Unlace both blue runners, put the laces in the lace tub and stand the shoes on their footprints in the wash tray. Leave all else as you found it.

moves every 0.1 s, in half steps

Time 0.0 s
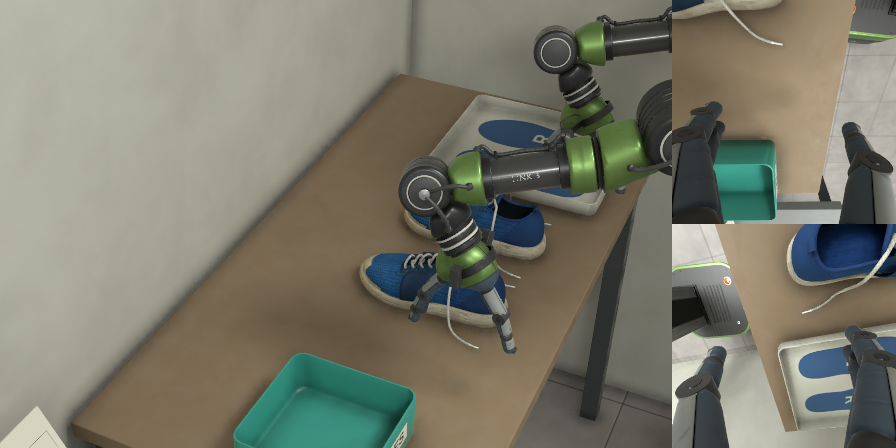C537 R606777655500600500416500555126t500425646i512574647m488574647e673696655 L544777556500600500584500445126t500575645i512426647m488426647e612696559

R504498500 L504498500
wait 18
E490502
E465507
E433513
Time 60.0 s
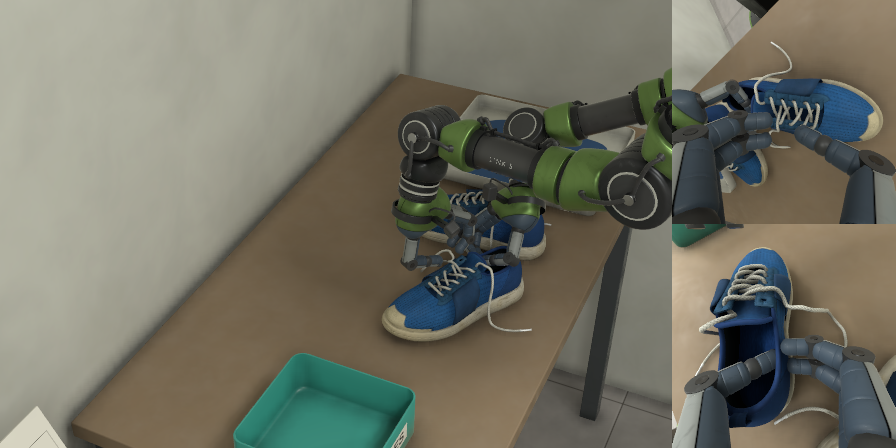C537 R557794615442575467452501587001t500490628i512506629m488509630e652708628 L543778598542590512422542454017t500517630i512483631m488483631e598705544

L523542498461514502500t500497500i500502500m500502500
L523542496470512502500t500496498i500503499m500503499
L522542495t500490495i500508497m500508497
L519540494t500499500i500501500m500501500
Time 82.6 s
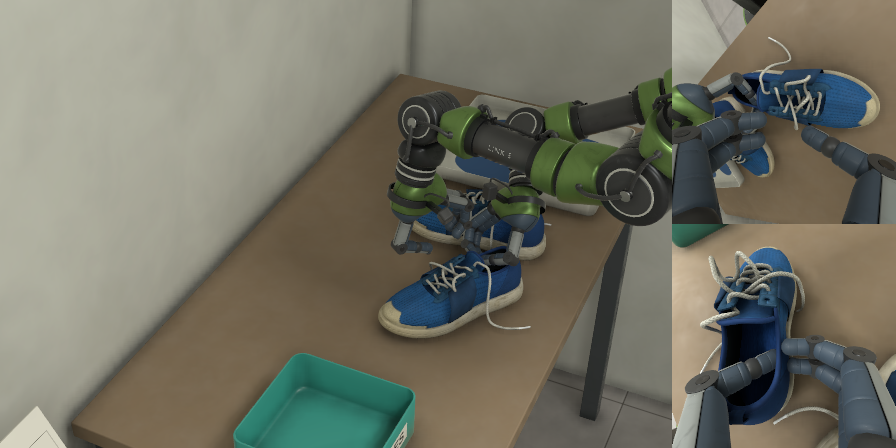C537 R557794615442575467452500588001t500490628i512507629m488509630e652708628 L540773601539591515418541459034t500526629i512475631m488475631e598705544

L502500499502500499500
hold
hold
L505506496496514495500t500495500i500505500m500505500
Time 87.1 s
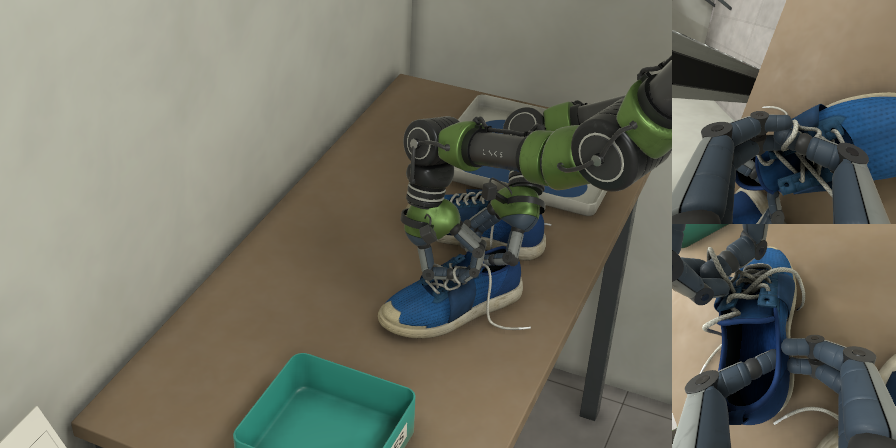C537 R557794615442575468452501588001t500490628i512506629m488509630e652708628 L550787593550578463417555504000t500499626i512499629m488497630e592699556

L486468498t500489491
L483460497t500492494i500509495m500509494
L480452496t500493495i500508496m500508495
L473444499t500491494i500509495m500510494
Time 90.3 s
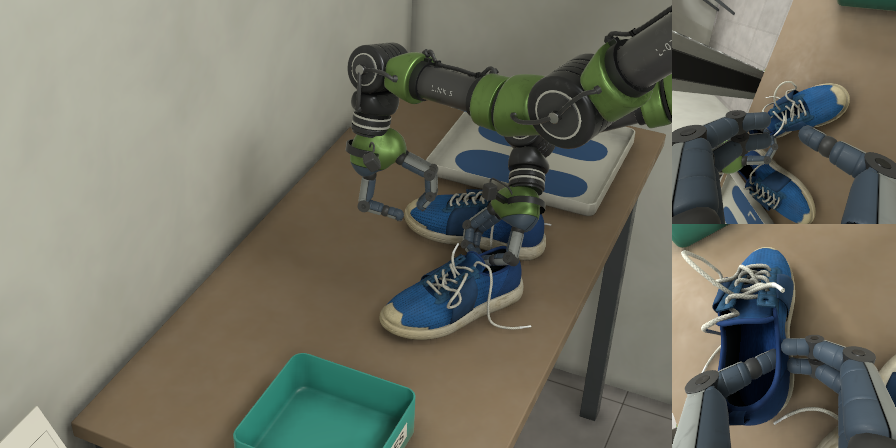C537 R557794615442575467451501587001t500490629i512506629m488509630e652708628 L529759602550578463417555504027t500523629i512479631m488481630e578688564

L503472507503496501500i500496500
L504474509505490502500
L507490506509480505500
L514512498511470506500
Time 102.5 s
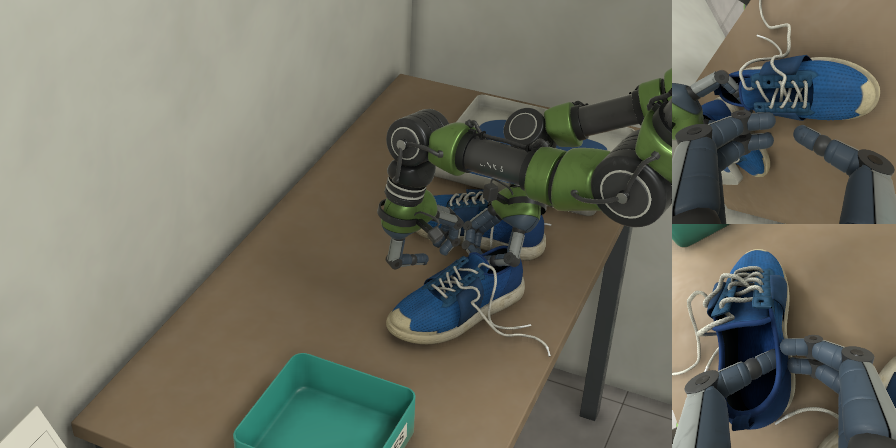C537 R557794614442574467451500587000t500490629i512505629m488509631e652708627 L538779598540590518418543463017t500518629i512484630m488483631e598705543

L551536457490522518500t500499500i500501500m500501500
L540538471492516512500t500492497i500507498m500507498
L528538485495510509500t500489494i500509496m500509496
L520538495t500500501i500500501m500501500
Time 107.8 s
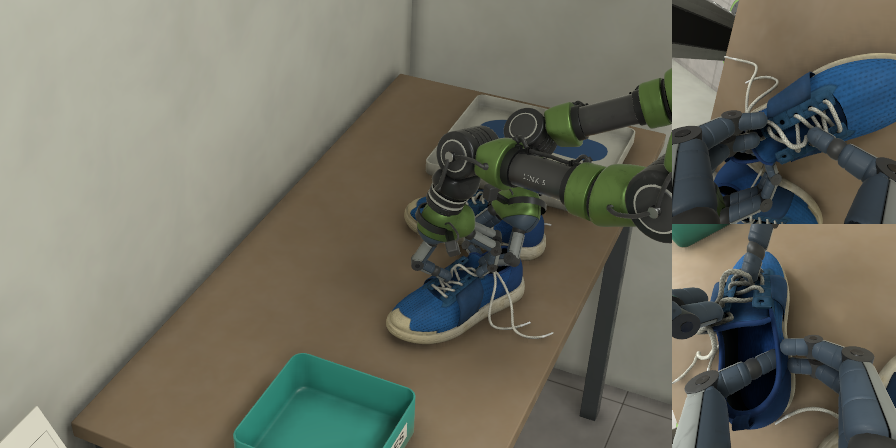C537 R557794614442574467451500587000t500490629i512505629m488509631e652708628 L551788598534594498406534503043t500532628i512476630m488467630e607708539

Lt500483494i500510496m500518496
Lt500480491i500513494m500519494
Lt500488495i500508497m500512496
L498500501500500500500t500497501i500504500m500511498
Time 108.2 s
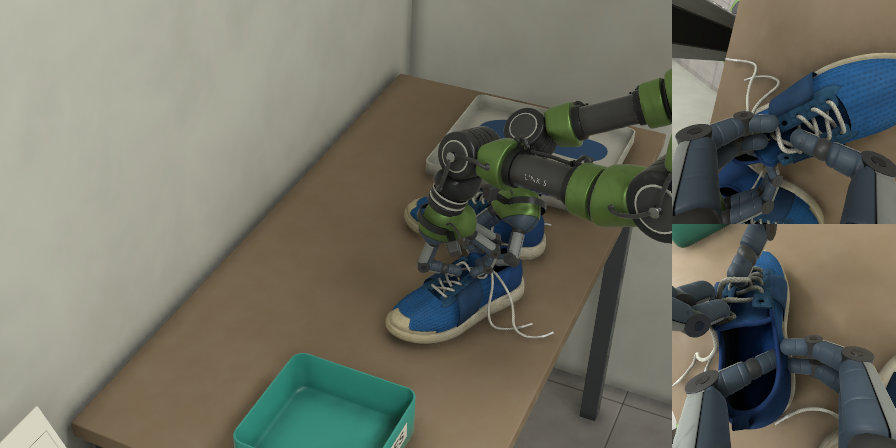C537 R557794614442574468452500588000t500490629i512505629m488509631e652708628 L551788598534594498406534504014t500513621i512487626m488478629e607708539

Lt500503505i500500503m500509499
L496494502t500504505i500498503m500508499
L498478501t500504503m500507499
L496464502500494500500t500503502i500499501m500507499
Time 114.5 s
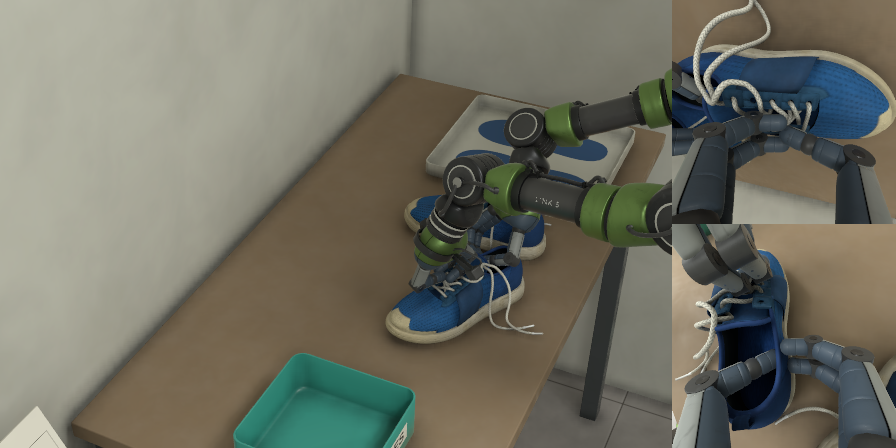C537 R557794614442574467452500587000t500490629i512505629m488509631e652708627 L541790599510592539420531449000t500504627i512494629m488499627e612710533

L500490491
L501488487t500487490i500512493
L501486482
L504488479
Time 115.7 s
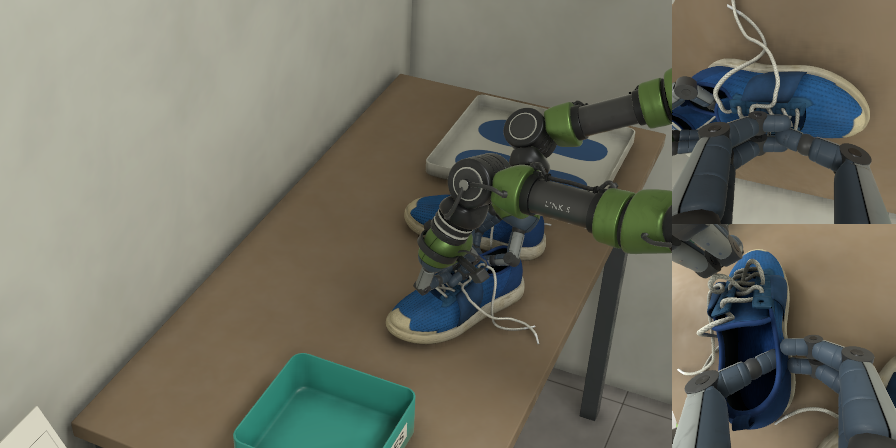C537 R557794614442574467451500587000t500490629i512505629m488509631e652708628 L542787593510592539420531449000t500501625i512498628m488498628e616711528

hold
Li500510494
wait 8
Lt500492494i500507495m500507496
Lt500504500i500496499m500496500
Lt500516503i500485501m500485502
Lt500521504i500480502m500480503
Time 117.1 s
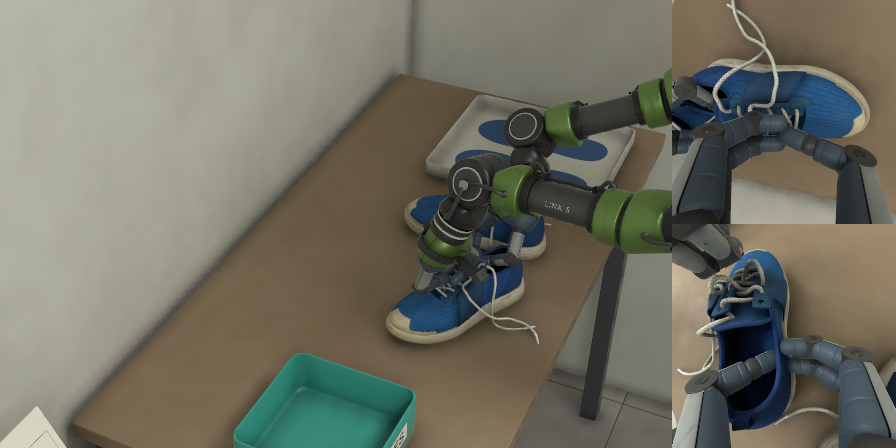C537 R557794614442574467451500587000t500490629i512505629m488509631e652708628 L542787593510592539420531449000t500508627i512491629m488492628e616711529

Li500484502
Lt500514502i500488502m500487502
Li500493500m500493500
Li500496500
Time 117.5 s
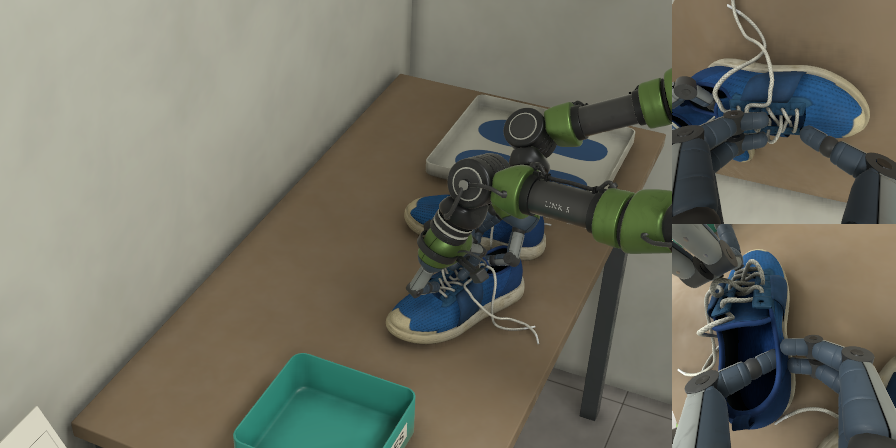C537 R557794614442574467451500587000t500490629i512505629m488509631e652708628 L542787593510592539420531449031t500524630i512477631m488477631e616711529

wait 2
L501500502
L502500504
L506494504
L510478502
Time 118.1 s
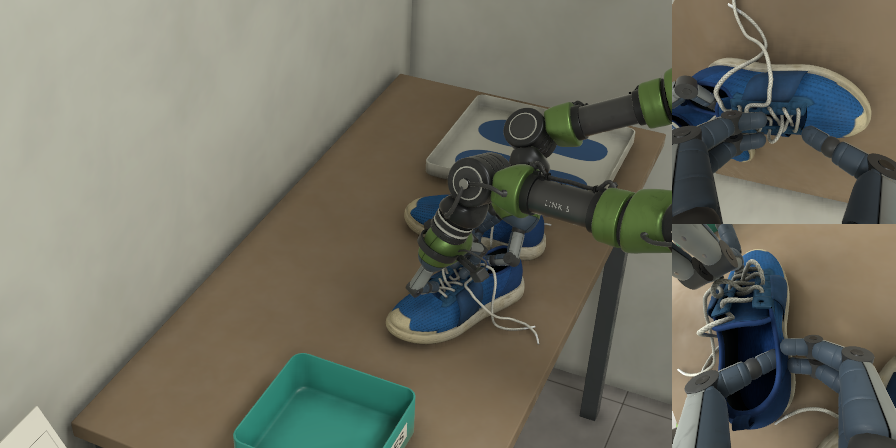C537 R557794614442574467451500587000t500490629i512505629m488509631e652708628 L542786594510592539420531449034t500526630i512475631m488475630e616711529

L509464500498500496500
L500458504495504489500
L488460512492506482500
L475468522488510473500
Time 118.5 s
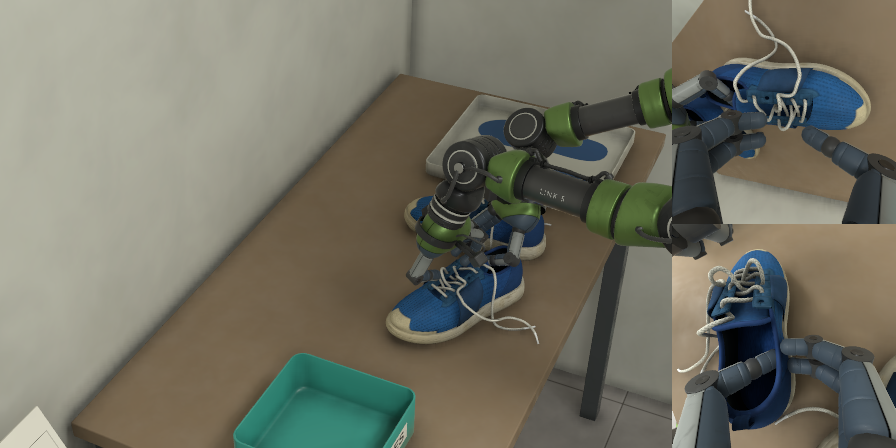C537 R557794614442574467451500587000t500490629i512505629m488509631e651708628 L542780594517592536421534450034t500526630i512475631m488475630e615710530

L467478530484512464500
L461482535482514460500
L466484533484512464500
L479488522
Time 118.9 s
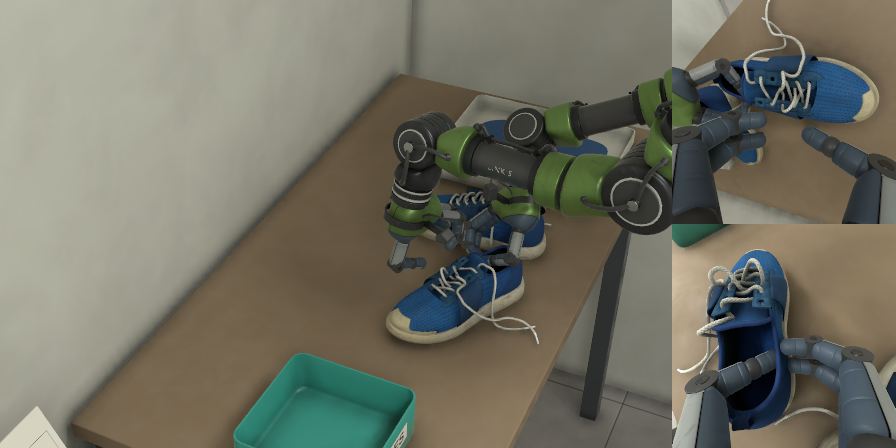C537 R557794614442574467451500587000t500490629i512505629m488509631e652708628 L537777599537589526425545451034t500526630i512475631m488475630e599706541

hold
L499496503498502496500
L500498500
hold
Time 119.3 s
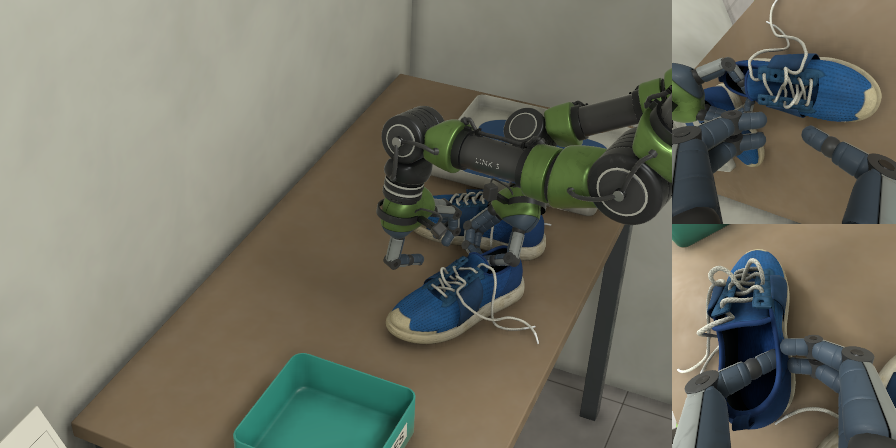C537 R557794614442574467451500587000t500490629i512505629m488509631e652708628 L537777600540588524426547452034t500526630i512475631m488475630e595704544

L500502500500502500500t500496500i500503500m500503500
L504506498501510508500t500495500i500505500m500510500
L508512499506520517500t500495500m500507500
L512516497508528523500t500495500i500505500
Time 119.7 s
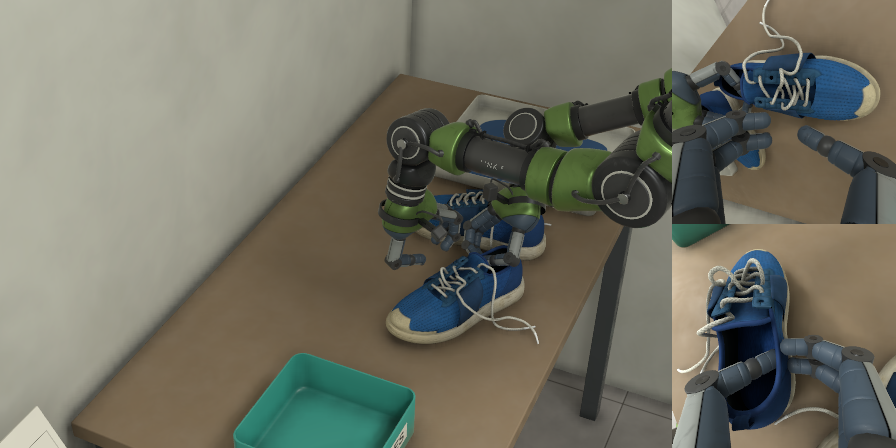C537 R557794614442574467451500587000t500490629i512505629m488509631e652708627 L537778600537590523421544457024t500522630i512479631m488482631e597705543

L513518499510532526500t500495500i500505500m500504500
L513520499508534527500t500495500i500505500
L513522499508532527500t500496498i500503499m500503499
L511526500507526521500t500498500i500502500m500501500
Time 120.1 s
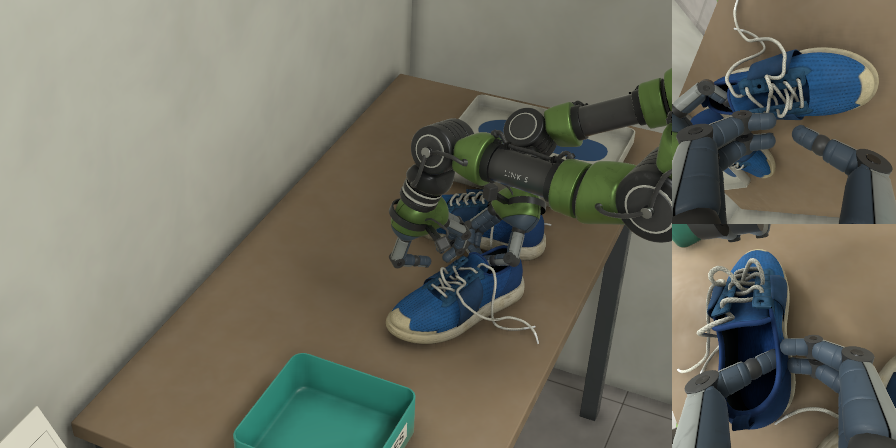C537 R557794614442574467451500587000t500490629i512505629m488509631e652708628 L538781600529593521410534472015t500517629i512484630m488485630e604708539

L512530503507518515500
L511536506
L510536508
L507528506
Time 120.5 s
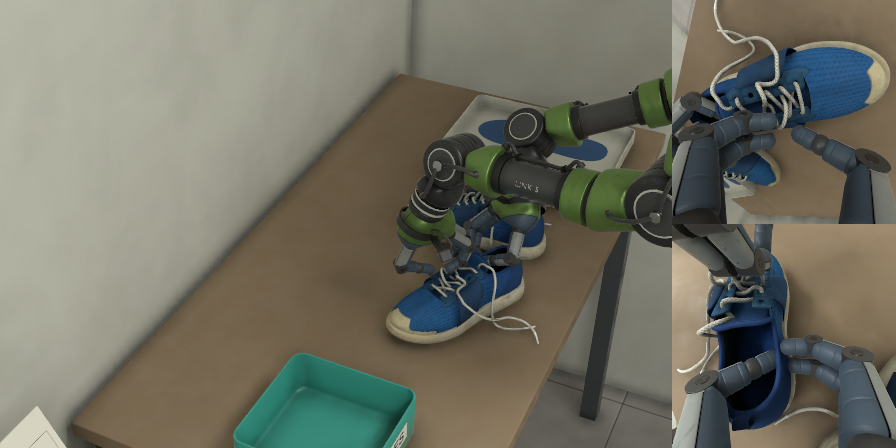C537 R557794614442574467451500587000t500490629i512505629m488509631e652708628 L540787600525594522406529480014t500516630i512485630m488485630e606708537

hold
L503506501
hold
hold
Lt500495500i500505500m500505500
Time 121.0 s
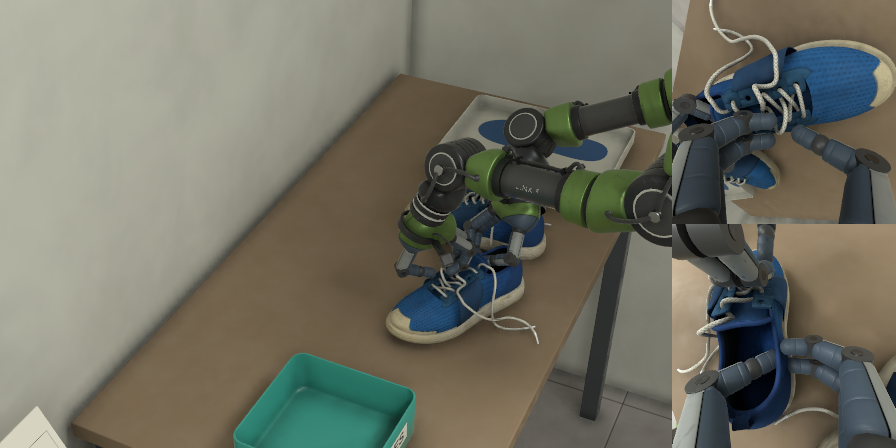C537 R557794614442574467451500587000t500490629i512505629m488509631e652708628 L541788601525594522406529480014t500516630i512485630m488485630e606708538

hold
Lt500495500i500505500m500505500
Lt500495500i500505500m500505500
Lt500495500i500505500m500505500
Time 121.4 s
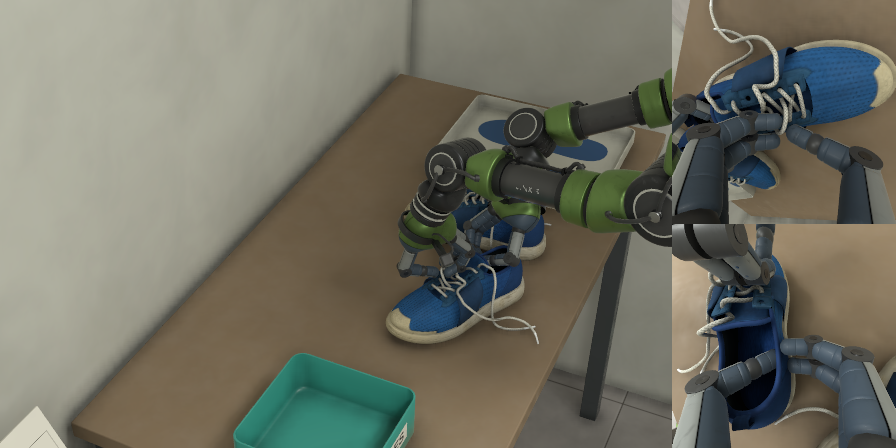C537 R557794614442574467451500587000t500490629i512505629m488509631e652708628 L541788601525594522406529480003t500510630i512490631m488490631e606708538

Lt500495500i500505500m500505500
Lt500495500i500505500m500505500
Lt500495500i500505500m500505500
Lt500494499i500506499m500505500
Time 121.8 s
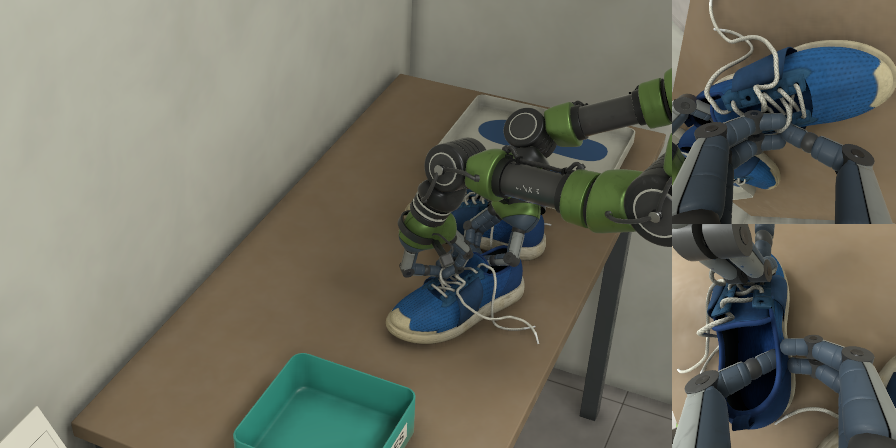C537 R557794614442574467451500587000t500490629i512505629m488509631e652708628 L541788601525594522406529480000t500506631i512494632m488496631e606708538

Lt500498499i500502499m500502500
Lt500492494i500507496m500505497
Lt500486489i500512492m500510493
Lt500481484i500516489m500514490
L499496498t500483486i500515490
L500492496i500514491m500511492
L500488491
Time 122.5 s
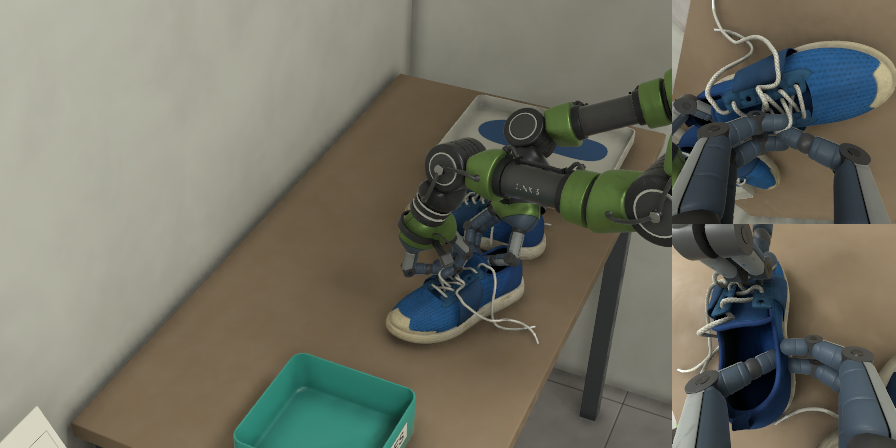C537 R557794614442574467451500587000t500490629i512505629m488509631e652708628 L541788600525594522406529480000t500502628i512496630m488500629e607708537

L503488483
L506488475
L509490467
L513490461
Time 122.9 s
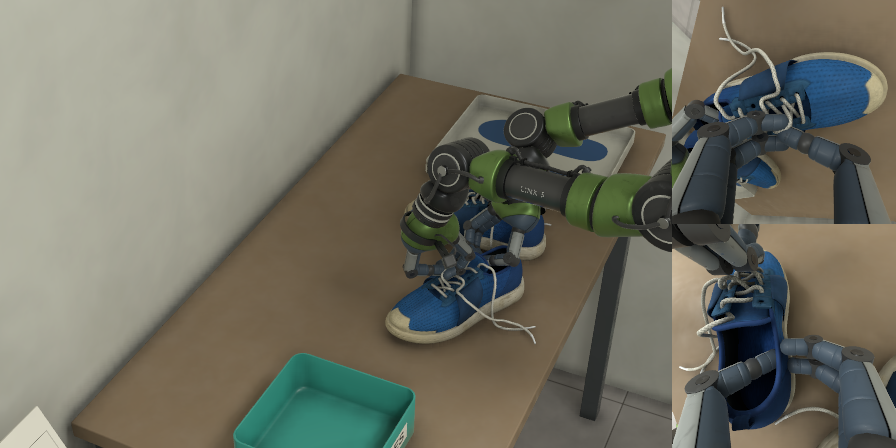C537 R557794614442574468452500588001t500490629i512505629m488509631e652708627 L541786597525594522406529480000t500502628i512496630m488500629e609709535

L514492463
hold
hold
L501496493
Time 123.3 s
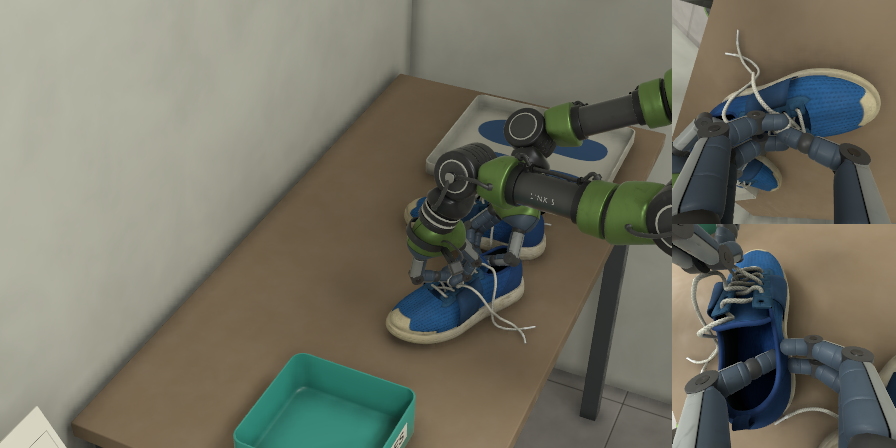C537 R557794614442574467451500587000t500490629i512505629m488509631e652708628 L543786593525594522406529480000t500502628i512496630m488500629e612710532

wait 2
Lt500486488m500510493
Lt500493493i500507495m500503497
Lt500509499i500492499m500489500
Lt500520501i500481500m500480501
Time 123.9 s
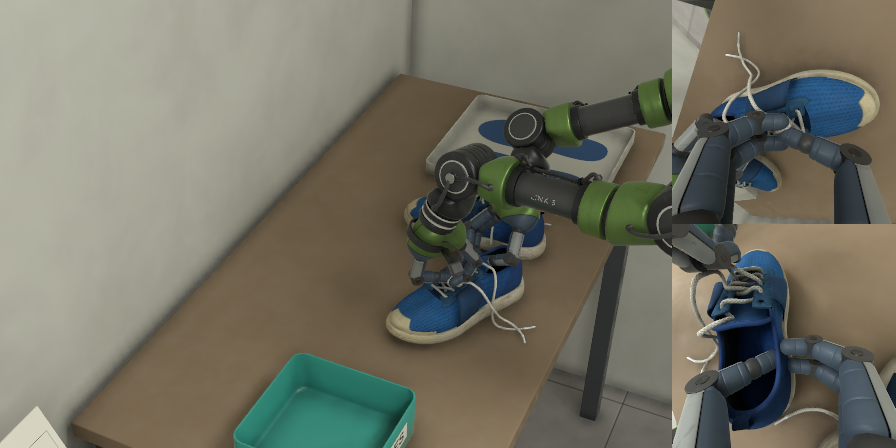C537 R557794614442574467451500587000t500490629i512505629m488509631e652708628 L543786593525594522406529480000t500503627i512496630m488497629e612710532

Lt500520501i500480500
L500498500t500521502i500482501m500481502
Lt500510501i500492500m500490501
hold
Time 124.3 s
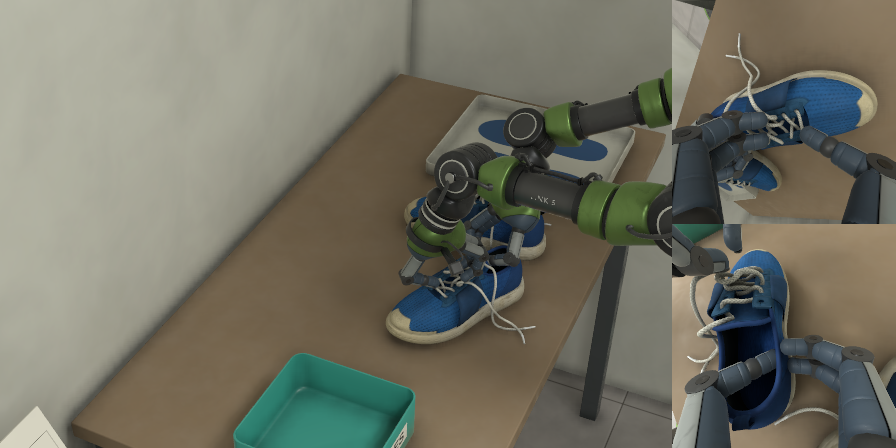C537 R557794614442574467451500587000t500490629i512505629m488509631e652708628 L543786592525594522406529480030t500524629i512476630m488478630e612710532

hold
L503500503t500499500
L504498505
L507484501
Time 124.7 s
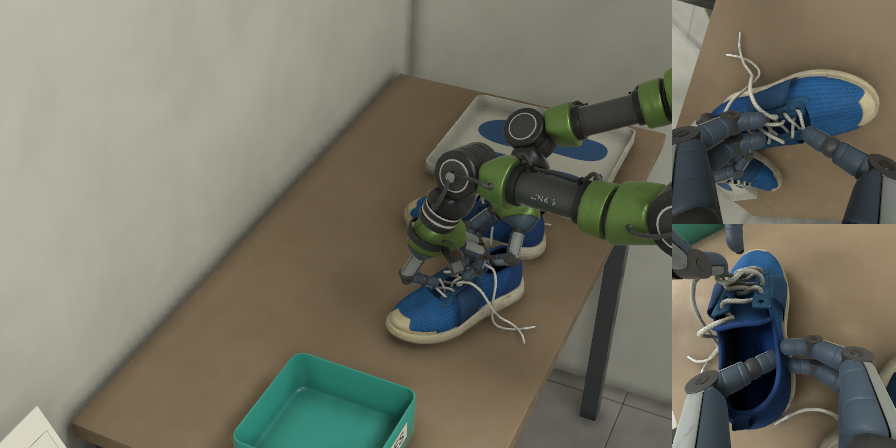C537 R557794614442574467451500587000t500490629i512505629m488509631e652708628 L543785593525594522406529480034t500526629i512475630m488475631e612710532

L507468501500498500500
L499458503498492495500
L489458509494484487500
L476468520493474479500
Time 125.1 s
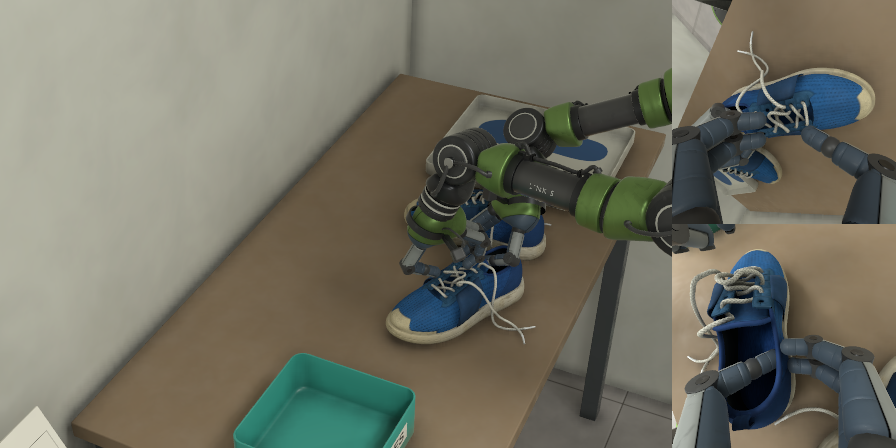C537 R557794614442574467451500587000t500490629i512505629m488510631e651708628 L544780593526594522408531477034t500526629i512475630m488475631e612710532

L469478529492466473500
L465486533491462469500
L465490535491462469500
L474492525492470477500
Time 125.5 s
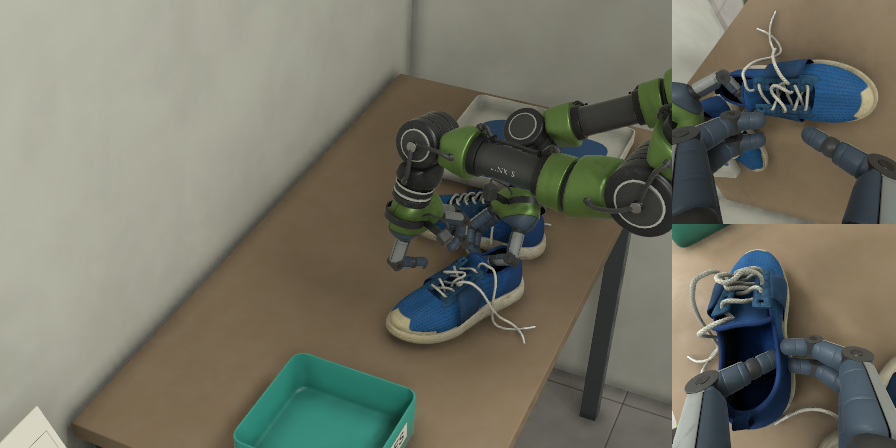C537 R557794614442574467451500587000t500490629i512505629m488509631e652708628 L538777599537590524422544456034t500526629i512475630m488475631e600706541

L485494516
hold
hold
hold
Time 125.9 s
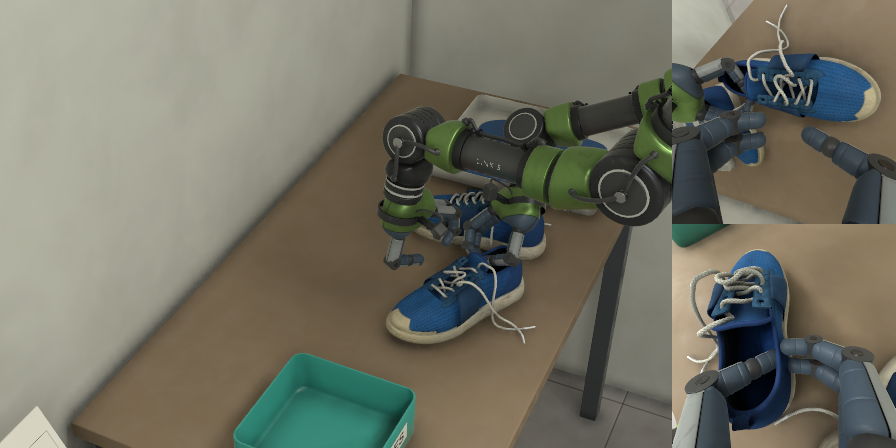C537 R557794614442574467451500587000t500490629i512505629m488509631e652708628 L537777600539588525426547451034t500526629i512475630m488475631e596704544

hold
L507508497502490510500t500495500i500507500m500508500
L515514495505478522500i500510500m500510500
L523520492507468530500t500495500m500505500
L525520491508464533500t500495500i500505500m500505500
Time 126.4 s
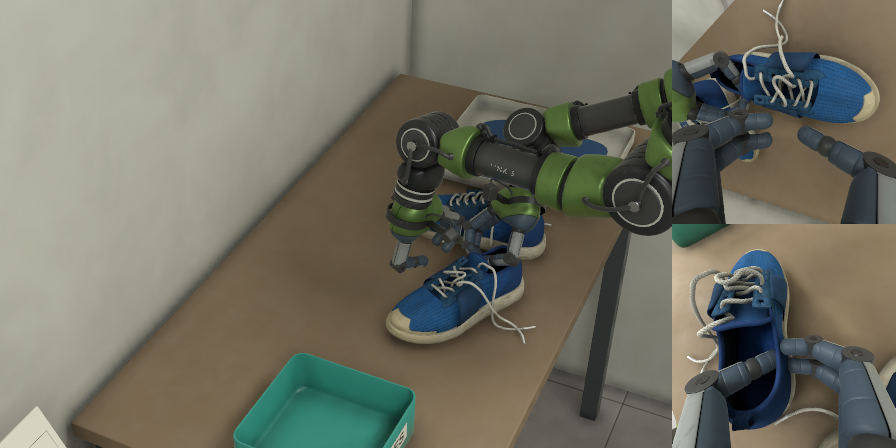C537 R557794614442574467451500587000t500490629i512505629m488509631e652708628 L538779599529591529427541446022t500521629i512482630m488482631e602707540

L523522492508462533500t500495500i500503500
L522522495508464533500t500499499i500501500m500502499
L517526499508470527500t500494496i500505498m500506497
L513530505506478519500t500498499i500501500m500502499
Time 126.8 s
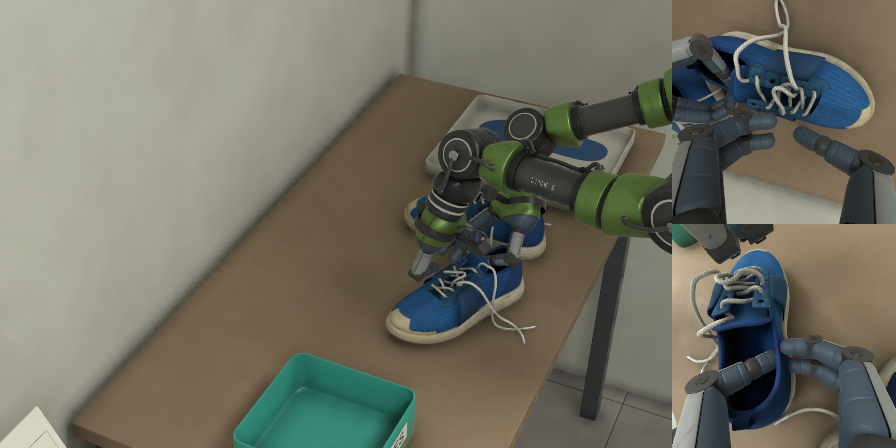C537 R557794614442574467451500587000t500490629i512505629m488509631e652708628 L541782599506593537432531433015t500517628i512485630m488485630e612710533

L509536509503488512500t500494498i500504499m500504499
L504538514t500492497i500505498m500505498
L502530510t500501502i500498501m500498501
Lt500504503
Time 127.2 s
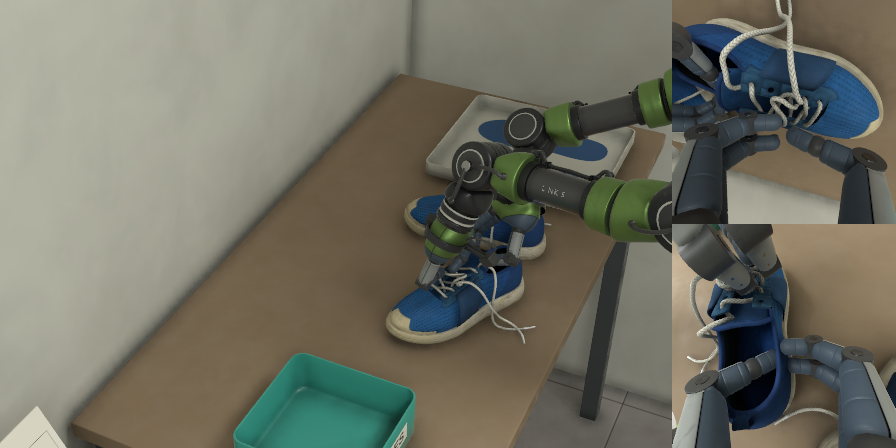C537 R557794614442574467451500587000t500490629i512505629m488509631e652708628 L541788600499592538435529430004t500510626i512489629m488489628e613710533

hold
L503502501
Li500497502m500499501
Li500497502
Lt500495500i500503501m500504500
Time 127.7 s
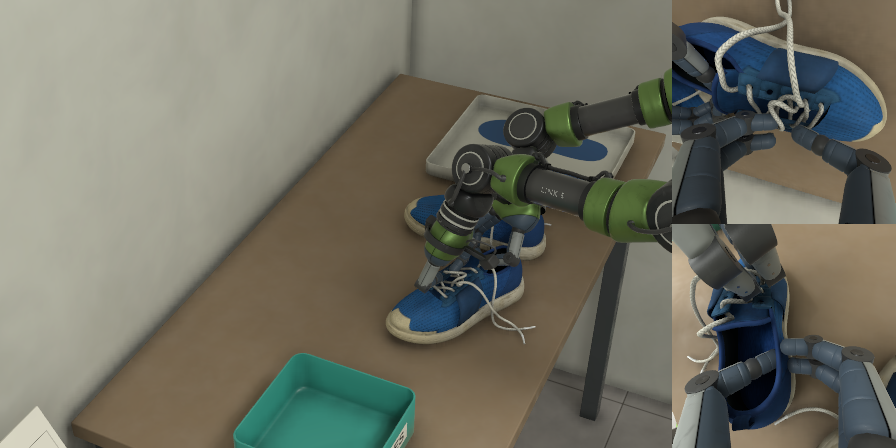C537 R557794614442574467451500587000t500490629i512505629m488509631e652708628 L541789600499592538435529430013t500516629i512487630m488485631e613710533

Lm500505500
Lt500495500i500504501m500505500
Lt500495500i500504501m500505500
Lt500495500i500505500m500505500
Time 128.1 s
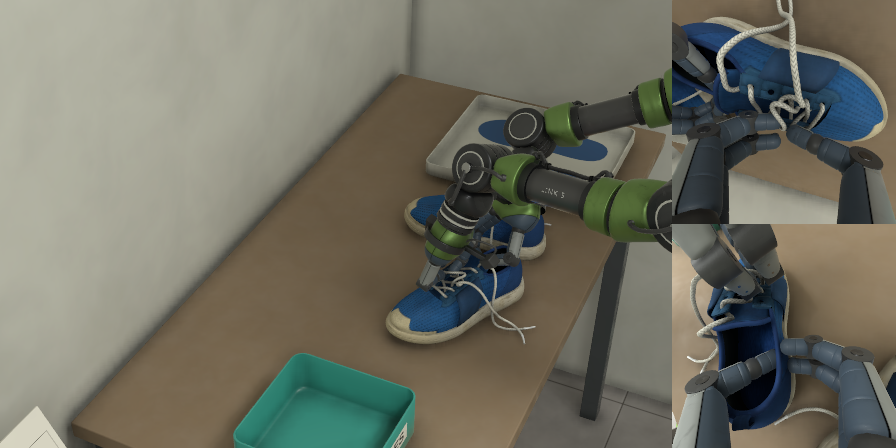C537 R557794614442574467451500587000t500490629i512505629m488509631e651708628 L542789601500592539434529430003t500510630i512490631m488491631e613710533

Lt500495500i500505500m500505500
Lt500495500i500505500m500505500
Lt500495500i500505500m500505500
Lt500494500i500501500m500505500
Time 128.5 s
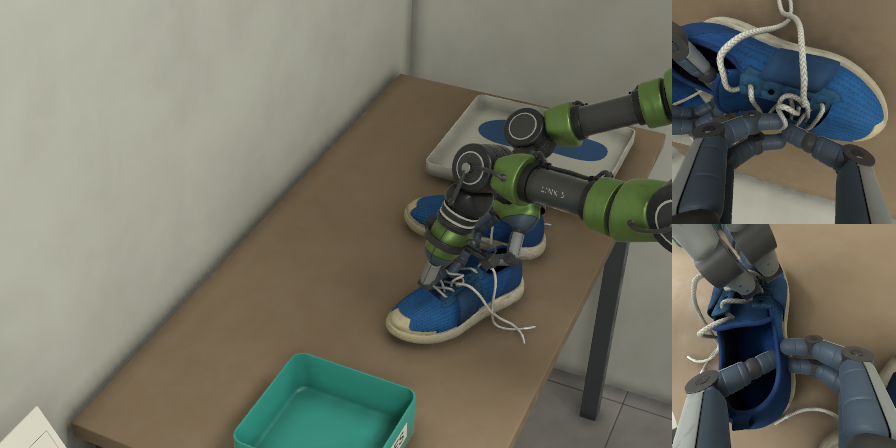C537 R557794614442574467451500587000t500490629i512505629m488509631e651708628 L542789601500592539435529430000t500506631i512492632m488496631e613710533

Lt500496497i500504498m500502498
Lt500489492i500510495m500508495
Lt500484486i500515491m500512491
Lt500483486i500516491m500513492
Lt500485488
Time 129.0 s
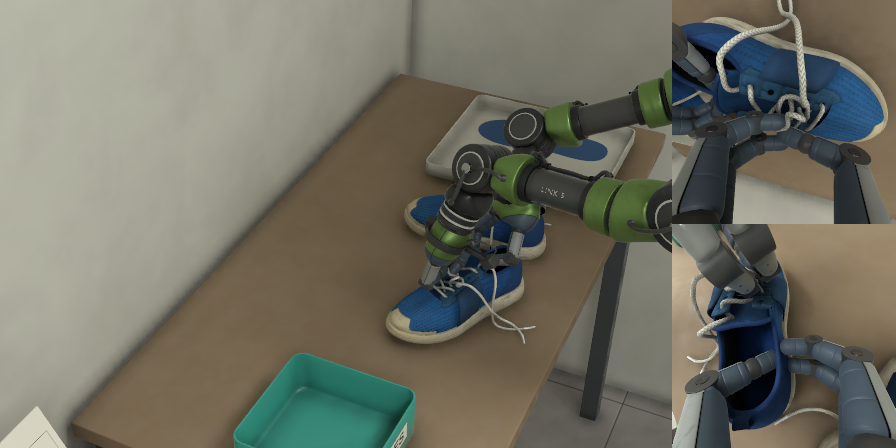C537 R557794614442574467451500587000t500490629i512505629m488509631e652708628 L542789601500592538435529430000t500502628i512495630m488498629e613710533

Li500513492
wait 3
L500498500t500487490
L497496499
L497490497
L496484495
L496478491
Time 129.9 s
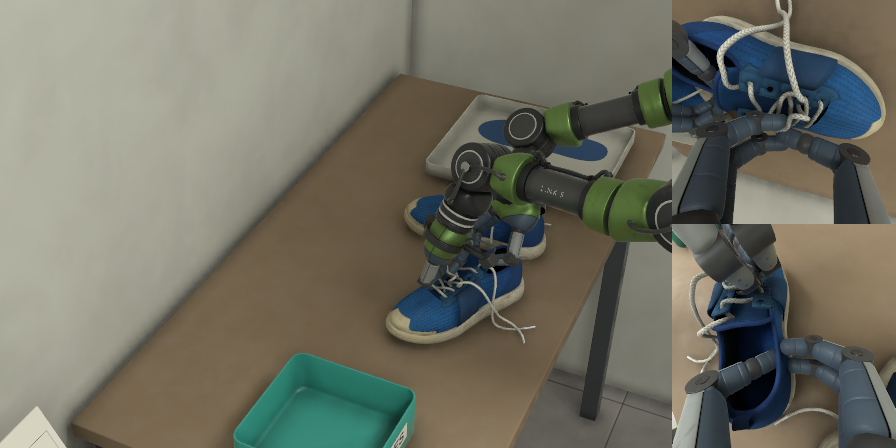C537 R557794614442574467451500587000t500490629i512505629m488509631e652708628 L541788600499592538434529430000t500501627i512495630m488499629e613710533

L494474487
L494470481
L496468471
L500468461
